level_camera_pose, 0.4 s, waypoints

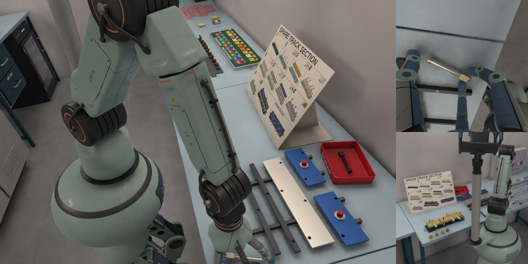R -3 661 327, 0 100 0, -98 0 19, 72, tips 0 -90 143, 18 10 146, -18 11 147. Base. Camera 677, -8 63 77, 99 13 0
R499665332500600500402500519072t500500500i500500500m500500500 B500500500

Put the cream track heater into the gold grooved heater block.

R499665332500600500402500519053i485492494m515491495
